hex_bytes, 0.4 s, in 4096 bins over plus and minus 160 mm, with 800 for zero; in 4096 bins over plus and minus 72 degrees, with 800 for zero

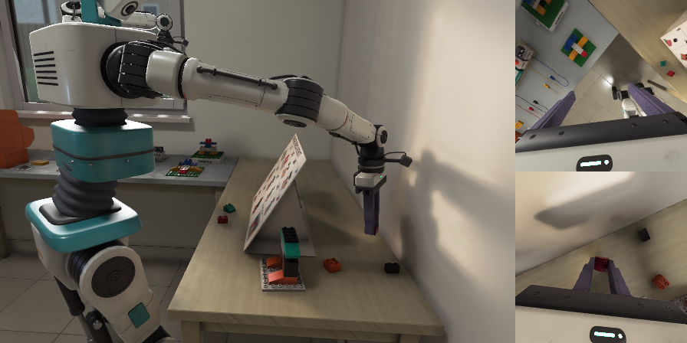R 332 387 823, 12 99 -3, -58 4 -81, 31. L -368 49 1346, 0 100 0, 72 0 -70, 128. Base. Camera 445, 1 27 96, 100 -3 0

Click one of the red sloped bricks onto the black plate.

7C6A0765E8027CEC1CD5C800800800800800800000800800800
